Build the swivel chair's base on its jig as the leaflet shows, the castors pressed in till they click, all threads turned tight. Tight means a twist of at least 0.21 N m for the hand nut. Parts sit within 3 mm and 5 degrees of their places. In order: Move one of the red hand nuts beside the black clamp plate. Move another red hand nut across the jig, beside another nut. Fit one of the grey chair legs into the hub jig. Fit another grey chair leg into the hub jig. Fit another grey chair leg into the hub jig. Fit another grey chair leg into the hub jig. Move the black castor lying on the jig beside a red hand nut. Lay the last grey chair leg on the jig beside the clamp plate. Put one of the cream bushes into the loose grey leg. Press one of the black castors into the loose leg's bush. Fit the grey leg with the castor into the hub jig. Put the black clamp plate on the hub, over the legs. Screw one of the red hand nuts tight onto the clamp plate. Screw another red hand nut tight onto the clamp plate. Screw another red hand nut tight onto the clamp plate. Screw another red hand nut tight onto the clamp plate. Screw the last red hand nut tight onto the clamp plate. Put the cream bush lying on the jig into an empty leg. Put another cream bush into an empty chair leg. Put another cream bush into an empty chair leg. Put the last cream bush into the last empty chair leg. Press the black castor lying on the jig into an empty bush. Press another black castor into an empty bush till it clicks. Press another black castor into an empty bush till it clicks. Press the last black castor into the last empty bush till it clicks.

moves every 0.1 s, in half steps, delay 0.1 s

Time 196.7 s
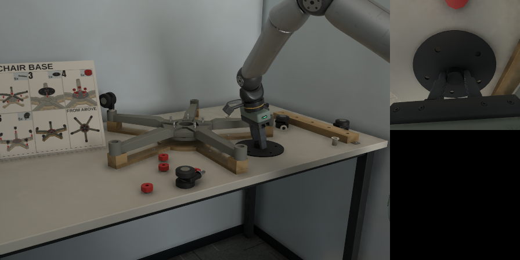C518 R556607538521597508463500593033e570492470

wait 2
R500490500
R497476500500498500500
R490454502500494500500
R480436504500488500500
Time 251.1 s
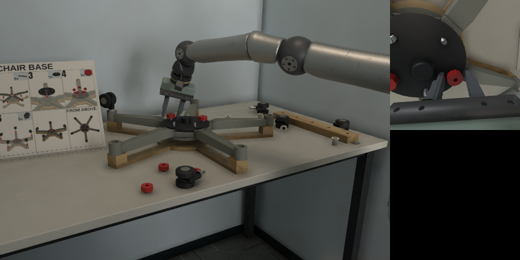C518 R481589561475595518406481472039e567530496

R500500500527400481500
R500500500526400483500
R498500499524400481500
R502500501526402480500
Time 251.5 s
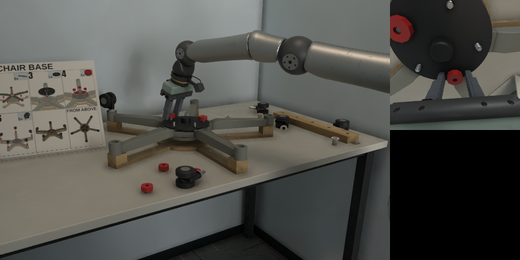C518 R481589561475595518453504412039e568530496

R500498500527402481500
R498500499527400481500
R500502500527400481500
R500500500527400481500
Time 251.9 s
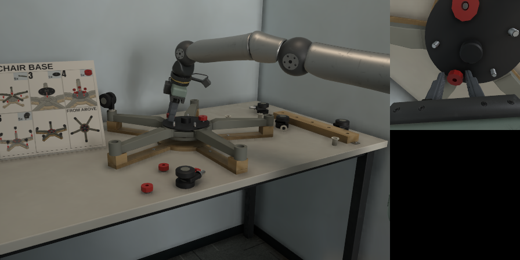C518 R481589561475595518528525407039e568529497

R502500501527400481500
R500502500526402480500
R502502501526402480500
R499500502526400483500
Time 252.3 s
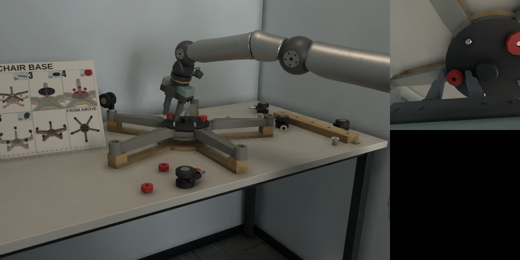C518 R481589561475595518586530459039e569529497

R500500503526400483500
R499502502527400481500
R498500499526406483500
R500500500515444489500
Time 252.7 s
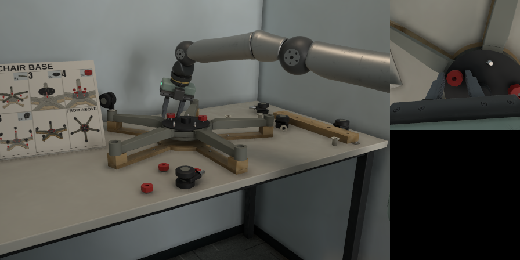C518 R481589561475595518592518535039e569529498

R500498500505482497500
hold
R500498500500500500461
hold
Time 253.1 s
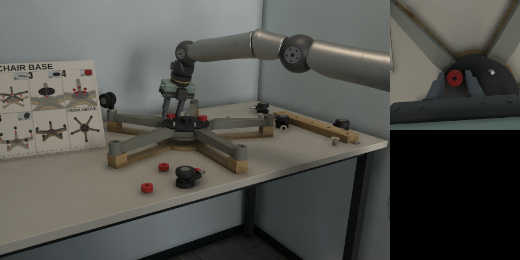C518 R481589561475595518589515543039e569528498

hold
hold
R500500500499508502500
R500500500488542508500
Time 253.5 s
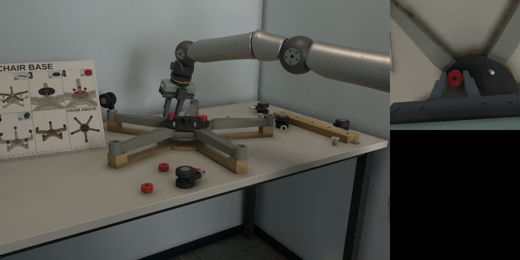C518 R481589561475595519590515541030e569529498

R500500500477580517500
R500500500473598522500
R500500500474600520500
R500500500473600519500
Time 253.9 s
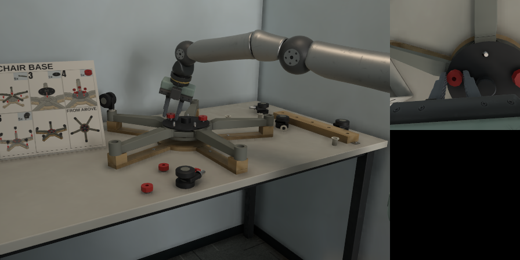C518 R481589561475595518592529472031e569529497

R500498500474600520500
R500498500474600520500
R500498500474600520500
R500498500473600519500
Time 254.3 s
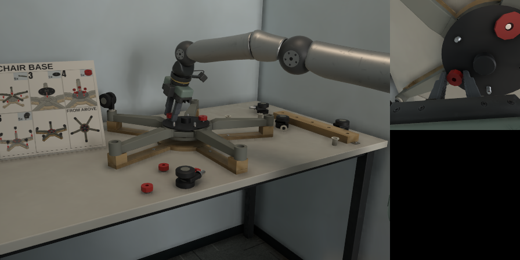C518 R481589561475595519540528413031e569528497

R500498500473600519500
R500500500473600519500
R500500500473600522500
R500500500474600520500
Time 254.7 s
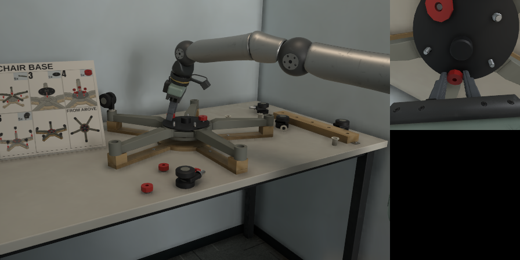C518 R481589561475595518464508407030e568529496

R500500500473600519500
R500500500473600519500
R500500500472600520500
R500500500472600523500
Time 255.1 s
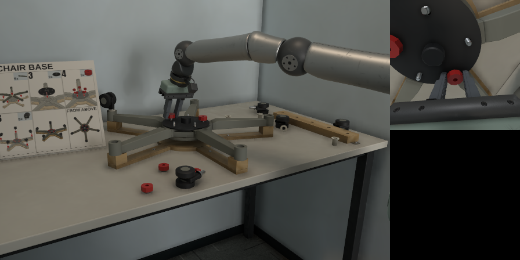C518 R481589561476595519410486459030e568530496

R500500500472600523500
R500500500473600522500
R499500502474600520500
R499500502474600520500
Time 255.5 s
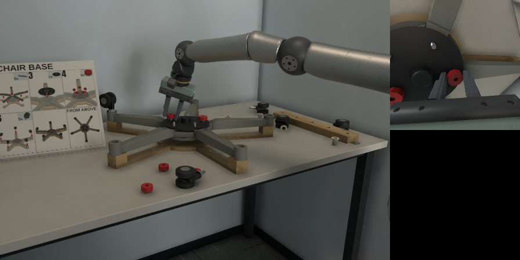C518 R481589561476595518412470537031e567530495

R499500502474600520500
R500500500474600520500e492500493
R500500500474598520500
R500500500473600519500
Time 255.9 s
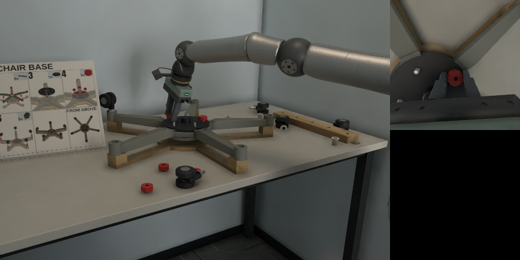C518 R481589561475595519468474591030e567529494

R500500500473600519500
R500500500474600520500
R500500500476594519500
R500500500485556511500
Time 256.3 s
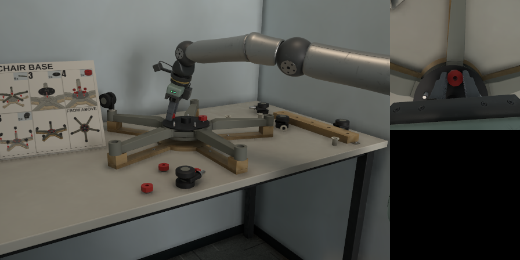C518 R481589561475595518543494590029e566530494

R500500500495518503500
hold
hold
R500500500500500500511
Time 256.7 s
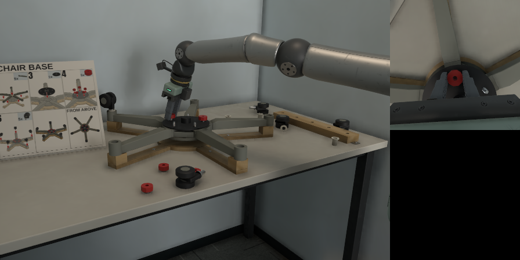C518 R481589561475595518550497587028e566530494

hold
hold
hold
R500500500501494498500
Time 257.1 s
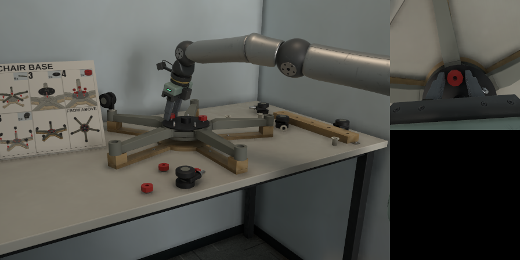C518 R481589561475595518550496587039e566530494

R500500500512458492500
R500500500522418484500
R498498499524404481500
R502502501524402481500
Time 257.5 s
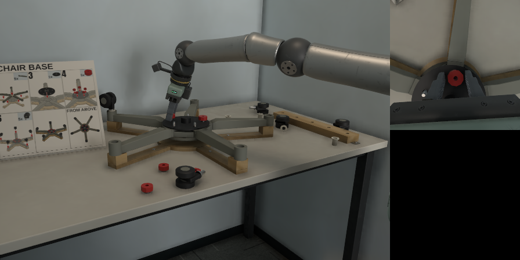C518 R481589561475595518500481598039e567531494

R500500500527400481500
R502500501527400481500
R500502500526400480500
R503502503526400480500
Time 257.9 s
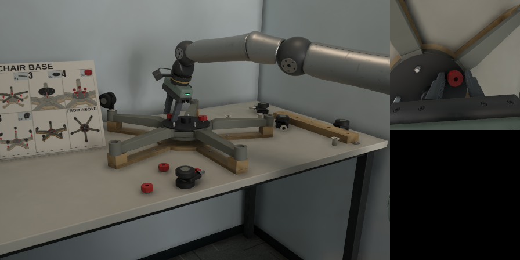C518 R481589561475595518430469564039e567530495

R502502501524400481500
R500500500526400483500
R499502502527400481500
R500500500527402481500
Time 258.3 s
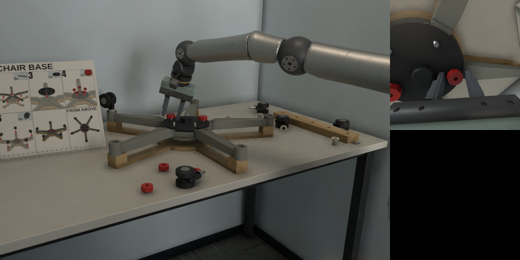C518 R481589561475595518403476491039e568530496

R500500500527402481500
R500498500527400481500
R500500500526400480500
R500500500526400480500
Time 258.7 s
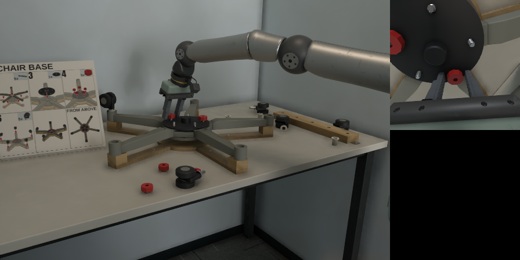C518 R481589561475595518436498423039e568529496

R500500500526400480500
R500498500526402483500
R500500500526402483500
R498500499527400481500
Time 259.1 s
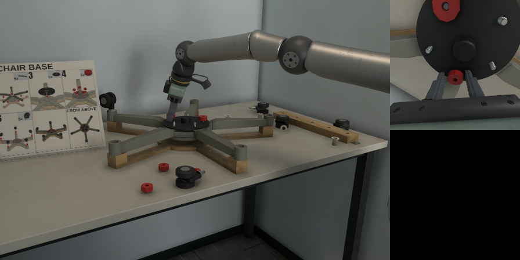C518 R481589561475595518508521403039e569528497

R500502500526400480500
R502500501526400480500
R500500503527400481500
R500502500527402481500
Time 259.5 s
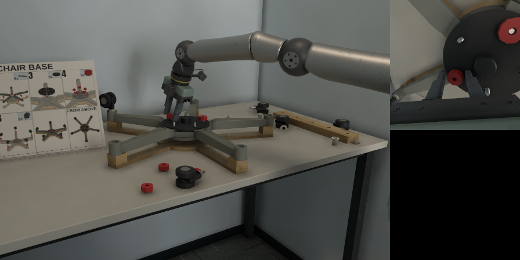C518 R481589561475595518576531443039e569530498

R500500500527402481500
R499500502527400481500e500496494
R499500502527400481500
R498500499523406483500
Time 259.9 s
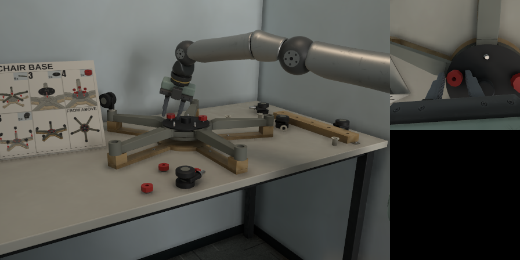C518 R481589561475595518596522518039e569529497

R502500501515442489500
hold
hold
R500500500500500500461
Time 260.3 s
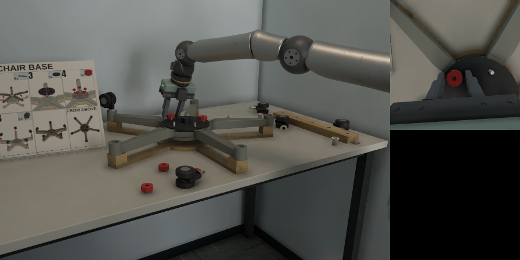C518 R481589561475595518589515543039e569529498

hold
hold
hold
hold
hold
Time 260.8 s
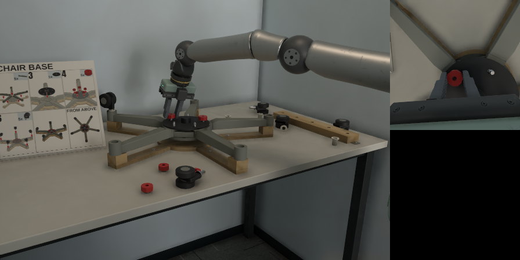C518 R481589561475595518589515543029e569529497

R500500500497508503500
R500500500488542508500
R500500500478580516500
R500500500474598520500
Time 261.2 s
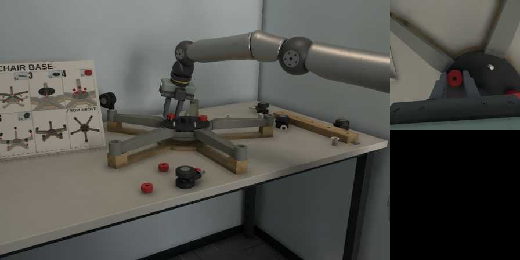C518 R481589561476595519597522512030e569529497

R500500500473600522500
R500500500473600522500
R499500502473602522500
R499500502473602519500
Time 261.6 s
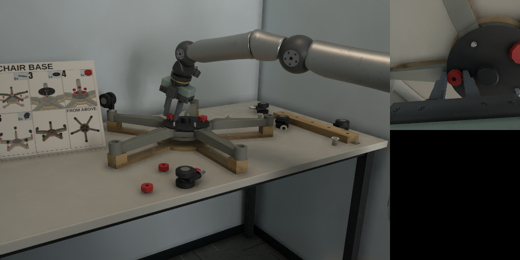C518 R481589561475595518571531437030e568528497

R500498500473600519500
R500498500474598520500
R499498502474600520500
R499498502473600519500
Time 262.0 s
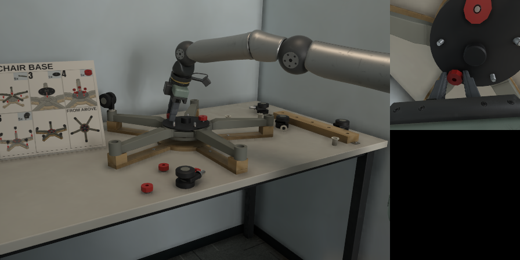C518 R481589561475595518502519402030e568529496

R499498502474600520500
R499500502474600520500
R500500500474600520500
R500500500474600520500
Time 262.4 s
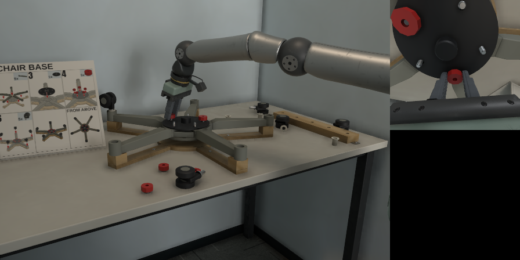C518 R481589561476595519431497427029e567529495

R500500500472600520500
R500500500470598522500
R499500502472600523500
R499500502473600522500
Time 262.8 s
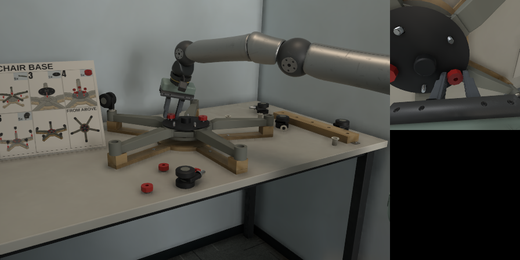C518 R481589561476595518403476498030e567530495

R499500502474600520500
R499500502474600520500
R499500502474600520500
R499500502474600520500
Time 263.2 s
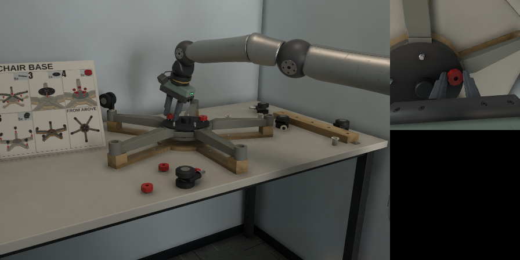C518 R481589561476595518435470570030e567531495

R499500502474600520500
R499500502474600520500
R499498502474600520500
R499498502474600520500
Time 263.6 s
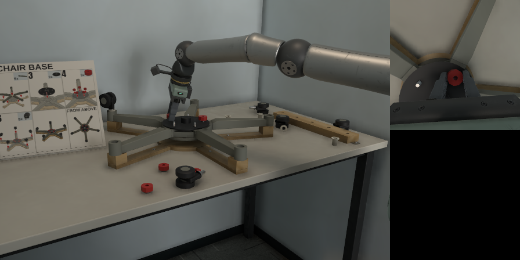C518 R481590561475595518507483598030e567530495

R499498502476592519500
R499500502485556511500
R499500502496520505500
hold
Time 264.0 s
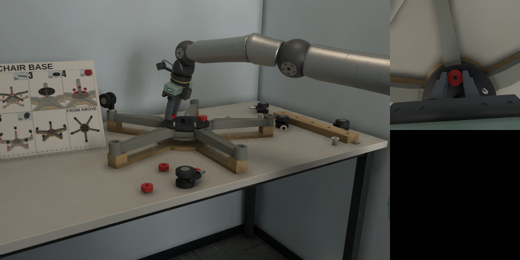C518 R481589561475595518550497587028e567530494

hold
R499500502500498500511
hold
hold
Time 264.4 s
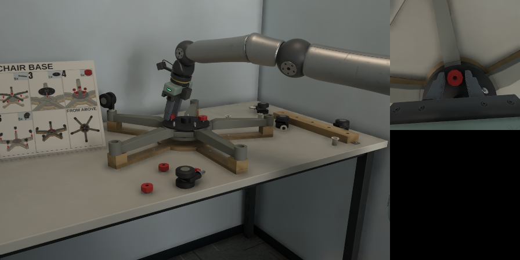C518 R481589561475595518550497587039e567531495

hold
R500500500503494500500
R500500500512456492500
R500500497523416483500
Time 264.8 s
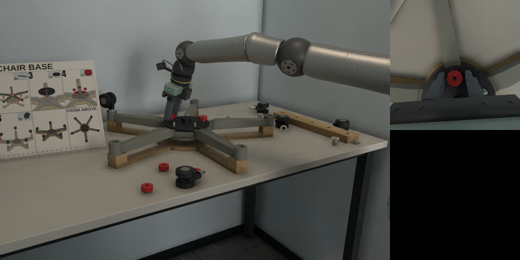C518 R481589561474595518536492593039e567530494

R502502501526400480500
R500500500526398480500
R502502501527398481500
R500500500527396481500
